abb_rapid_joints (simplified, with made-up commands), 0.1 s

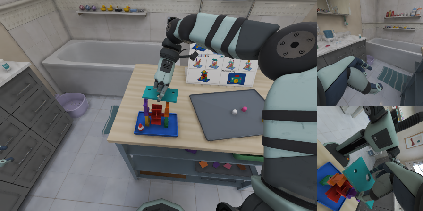R joints 137 16 38 73 18 -93 -153, 477 -96 223, 9 22 -97, -92 40 0, 41, tips 12 3 105, 13 75 105, 5 38 52, -9 36 47. L joints 131 120 86 133 70 3 -19, 379 410 151, 47 -57 -68, -77 -64 1, 30, tips 13 -10 104, 12 -69 105, 5 -36 62, -9 -34 55. Torso joints 666. Base. Head -12 48. Camera 130 -14 548, 65 -14 -74, -21 -98 0
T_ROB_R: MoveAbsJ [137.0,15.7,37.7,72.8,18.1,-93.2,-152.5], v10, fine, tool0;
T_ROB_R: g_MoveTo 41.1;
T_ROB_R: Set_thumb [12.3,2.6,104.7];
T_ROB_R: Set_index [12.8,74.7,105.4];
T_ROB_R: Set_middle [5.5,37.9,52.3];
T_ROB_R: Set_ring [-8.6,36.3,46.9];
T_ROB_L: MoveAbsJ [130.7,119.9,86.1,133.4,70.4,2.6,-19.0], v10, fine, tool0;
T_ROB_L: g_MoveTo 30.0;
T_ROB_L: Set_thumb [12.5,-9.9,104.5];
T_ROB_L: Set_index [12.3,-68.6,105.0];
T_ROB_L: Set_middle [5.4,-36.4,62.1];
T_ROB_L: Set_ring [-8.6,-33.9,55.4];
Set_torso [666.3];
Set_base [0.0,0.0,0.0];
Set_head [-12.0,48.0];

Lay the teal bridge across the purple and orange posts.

T_ROB_R: MoveAbsJ [134.7,12.7,36.6,69.9,8.8,-96.2,-149.8], v150, fine, tool0;
T_ROB_R: g_MoveTo 26.1;
T_ROB_R: Set_thumb [13.4,20.6,104.3];
T_ROB_R: Set_index [13.8,57.6,105.2];
T_ROB_R: Set_middle [5.5,37.9,52.2];
T_ROB_R: Set_ring [-8.6,36.4,46.8];
T_ROB_L: MoveAbsJ [130.7,120.1,86.0,133.5,70.3,2.7,-19.1], v10, fine, tool0;
T_ROB_L: g_MoveTo 30.5;
T_ROB_L: Set_thumb [12.6,-9.5,104.5];
T_ROB_L: Set_index [12.2,-68.4,105.0];
T_ROB_L: Set_middle [5.4,-36.4,62.2];
T_ROB_L: Set_ring [-8.6,-33.9,55.5];
Set_torso [667.7];
Set_head [-11.9,48.0];
